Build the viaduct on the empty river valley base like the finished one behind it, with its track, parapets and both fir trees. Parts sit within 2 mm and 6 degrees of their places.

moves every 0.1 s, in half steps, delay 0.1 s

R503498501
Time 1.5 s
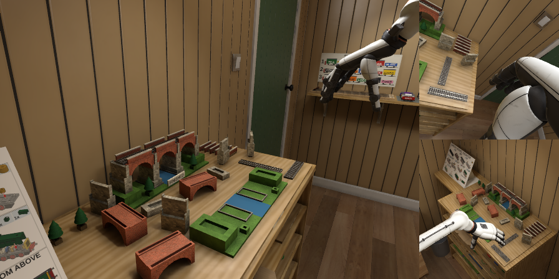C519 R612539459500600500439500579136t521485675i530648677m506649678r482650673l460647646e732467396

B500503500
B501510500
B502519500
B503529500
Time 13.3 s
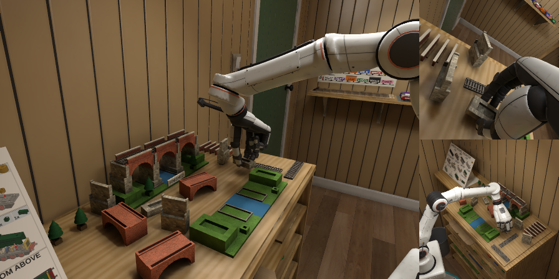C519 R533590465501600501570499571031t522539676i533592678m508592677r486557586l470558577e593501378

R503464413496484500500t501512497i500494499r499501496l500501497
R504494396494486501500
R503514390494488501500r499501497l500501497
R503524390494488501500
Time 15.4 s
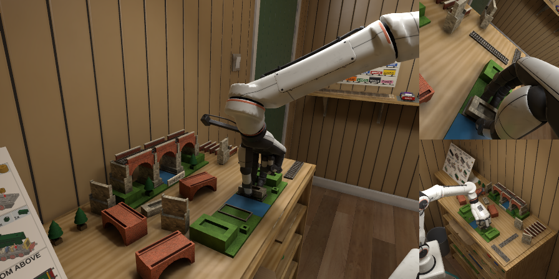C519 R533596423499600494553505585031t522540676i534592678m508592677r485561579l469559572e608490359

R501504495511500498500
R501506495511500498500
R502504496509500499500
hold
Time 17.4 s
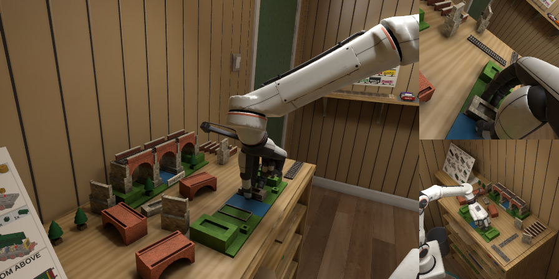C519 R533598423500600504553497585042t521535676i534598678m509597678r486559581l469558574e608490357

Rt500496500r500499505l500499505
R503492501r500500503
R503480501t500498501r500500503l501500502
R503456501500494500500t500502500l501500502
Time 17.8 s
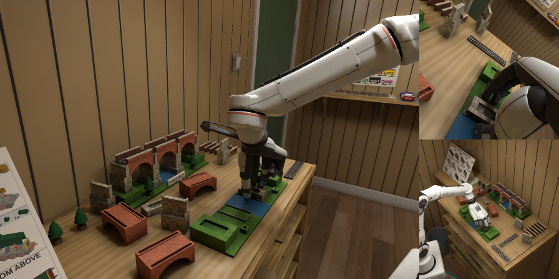C519 R533597423500600504553497585049t521530676i534600678m509600678r486557588l469556580e608490357

R502430499499480498500t500503500r500500503l501500502
R481418490499466498500r500500503l500500503
R445424474500456500500r500500503
R412444461500450500500
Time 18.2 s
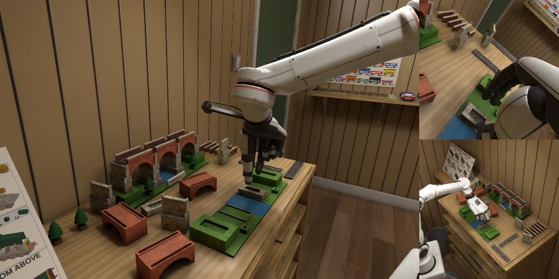C519 R530582421500600503536497593047t521532676i534600678m509600678r486557592l469556583e615488354

R396468452500452500500l501499501
R389486451498456501500r500500501
R388490450498458501500
R388492450499458503500
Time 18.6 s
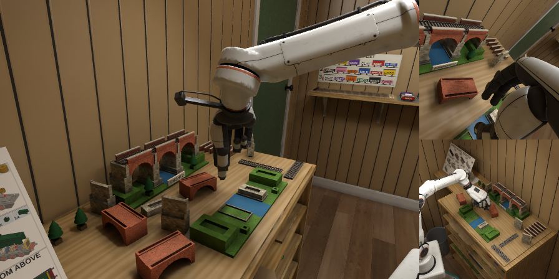C519 R507575411500600503501497600047t521532676i534600678m509600678r486557594l470555585e611489353

R387492448499456503500
R387494448499456503500
R384494447498456504500
R388494450498458504500
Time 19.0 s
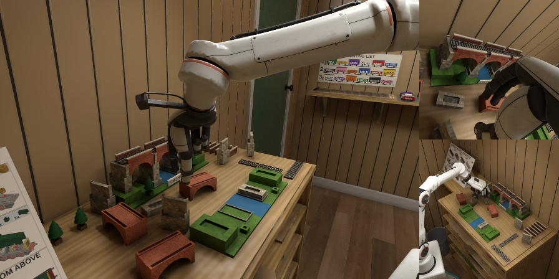C519 R481574399500600503469497595047t521532676i534600678m509600678r486557594l470555585e599493353

R387492448499458505500
R388492450499458505500
R387492448499458505500
R387494448498458504500
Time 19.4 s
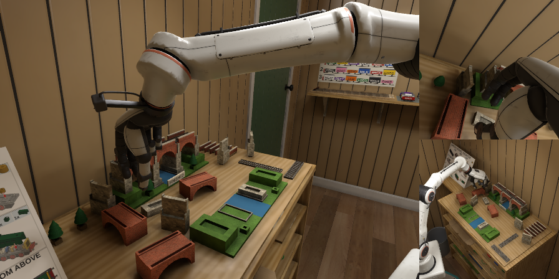C519 R456572388499600502440498580047t521532676i534600678m509600678r486557594l470555585e585500353

R385494449499456503500
R395496455499460505500
R416500463499468505500
R432502470499472505500
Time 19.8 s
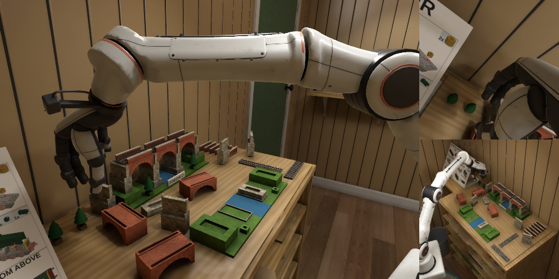C519 R432571377499600502419498558047t521532676i534600678m509600678r486557594l470555585e568513353

R438510473498474504500
R450532478498470504500
R463554484498468504500
R480550493498478504500
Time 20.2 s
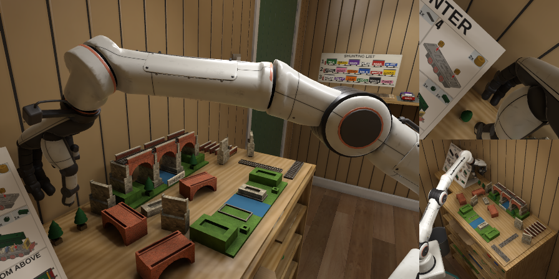C519 R420576372499600502408498538047t521532676i534600678m509600678r486557594l470555585e556529354

R495538499498490504500
R502518499
hold
R503500501
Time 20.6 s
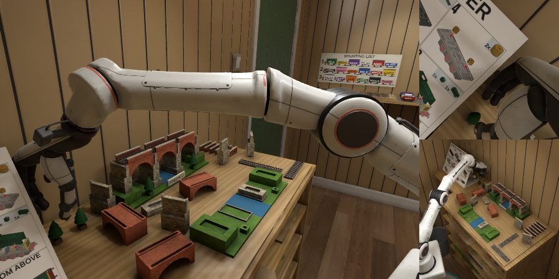C519 R418582371497600501405497531047t521532676i534600678m509600678r486557594l470555585e556529356

hold
hold
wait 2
R504496500
hold
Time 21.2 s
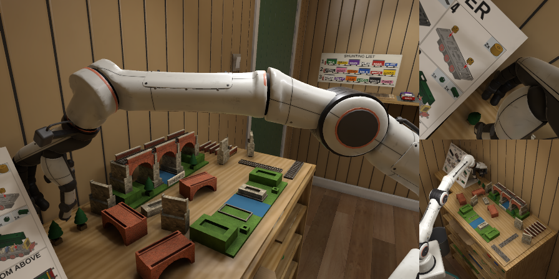C519 R418583371497600501405497531047t521532676i534600678m509600678r486557594l470555585e556529356

hold
hold
R502508499t500502500i500497500m500498500
R502518499i500499500m500499500
R503532501t501506499i500497499m500498499r500500498l500501498
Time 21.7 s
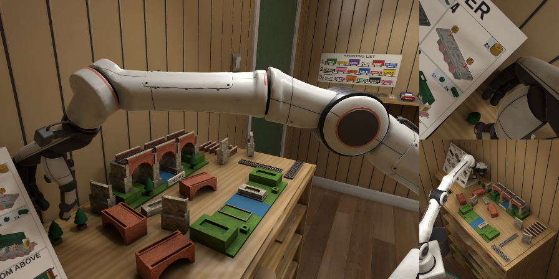C519 R418583371497600501405497531046t521533676i534600678m509600678r486557594l470555585e556529356

R503538501t500503500i500498500m500498500r499500500l500501500
R504540500500500500500t500503500r500500499l500500499
R503536498t500499501m500500501r500500501l500500501
R503524498t500501500i500499500m500499500
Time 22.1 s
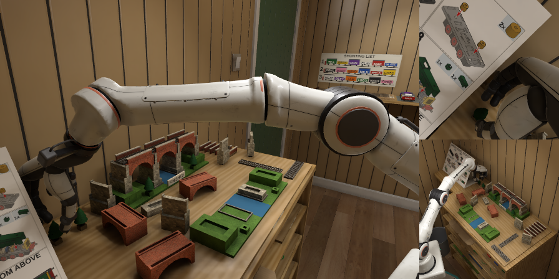C519 R418592371497600501405497531039t522537676i534597678m509597677r486557593l470556584e556529356

R503514501t500499500i499500500
R503504501i500501500
Ri500501500
hold
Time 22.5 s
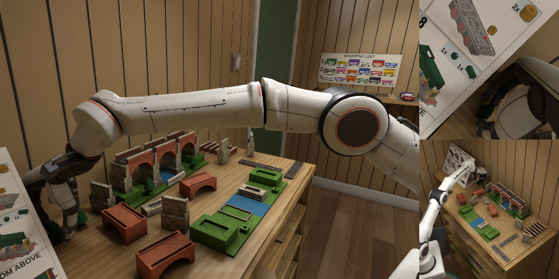C519 R418596371497600501405497531039t522536676i533597678m509597678r486557594l469556585e556529356

hold
Rt500504500i500495500m500496500
hold
Rt500504500i500495500m500496500
Rt500504500i500495500m500496500
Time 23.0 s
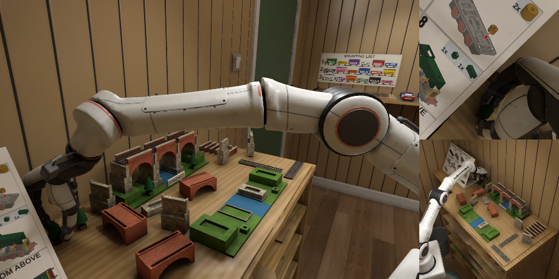C519 R418596371497600501405497531032t522539676i534593678m508593678r486557594l469556585e556529356

Ri500495500m500496500
Rt500503500i500495500m500496500
Rt500503500i500495500m500496500
Rt500504500i500495500m500496500
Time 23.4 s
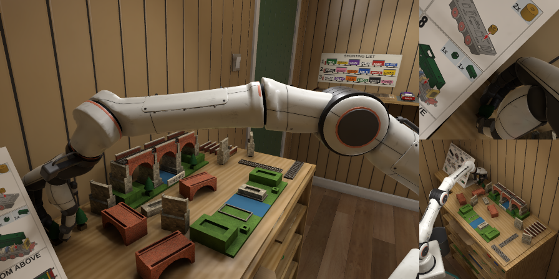C519 R418596371497600501405497531024t522543676i534588678m508588678r486557594l469556585e556529356

Rt500499500i500500499m500496500
Ri500501499m500499500
Rt500505499i499496499r500500499
Rt500510498i499494499m500498499r500500496l501500497
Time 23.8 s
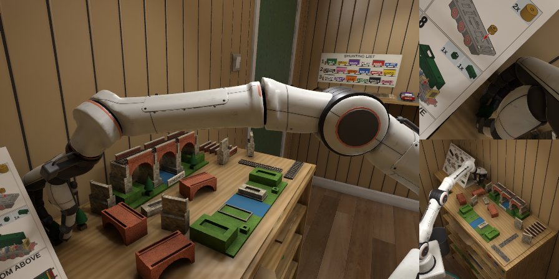C519 R418596371497600501405497531024t522542677i534587678m508586678r486557594l469556585e556529356

Rt500507499i499495500m500498499l501501496
Rt501506499m500497499r500500496
Rt501506499i499495499r500500496l501501496
Rt501507498r500500496
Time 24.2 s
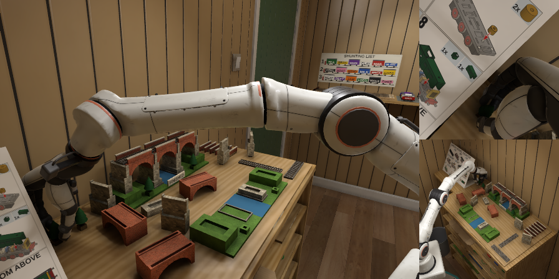C519 R418596371497600501405497531021t521544677i534586679m509586678r486557589l470557581e556529356

R504496500r500501496l500501497
R504492500r500501496l500501497
R503486501m500497498r500501496l500501497
R502482499i499495498r500501496l500501497
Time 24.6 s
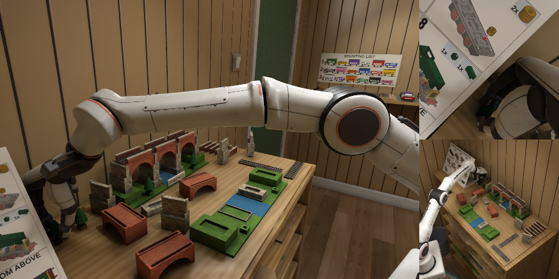C519 R418595371497600501405497531020t521545676i534585679m509586678r486558584l470558576e557529356

R502476499l500501497
R502472499r499502498l500501497
R503458501t501507499r499502498
R504440500
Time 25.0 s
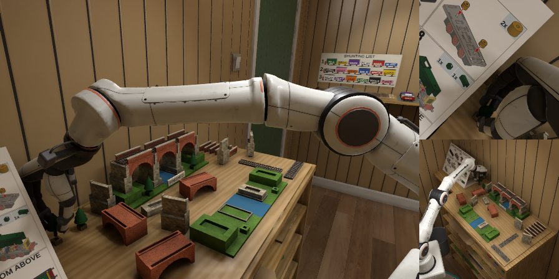C519 R418590371497600501405497531019t521544676i533584678m508585677r486559581l469559573e556529356

R516422504t501508498r500502499
R535414512t501509498i499495499
R554430522
R569462527i499494498m500497499
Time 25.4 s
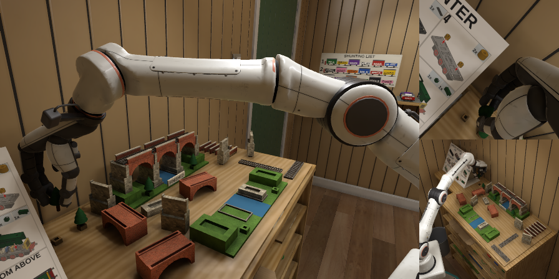C519 R422574373496600501405496531019t521545676i533585678m509585677r486561580l469559572e559525356

R574488528
R581496532
R596502537
R608506543
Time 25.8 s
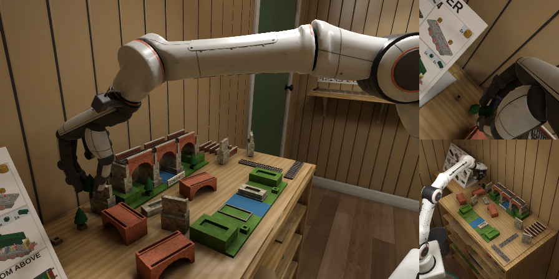C519 R439572380496600501405496531019t521545677i533584678m509585677r486561580l469559572e575508357

R612508546
R612508546
R612508546
R615510547
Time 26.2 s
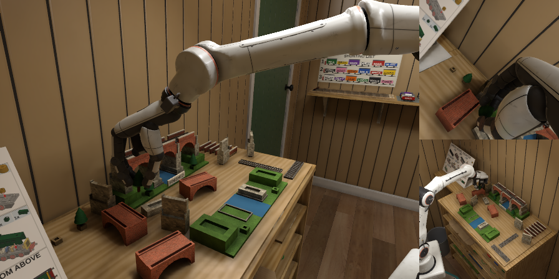C519 R463574390496600501405496531019t521545677i533584678m509585677r486561580l469559572e595495358

R614510545
R614508545
R611508544
R613510548
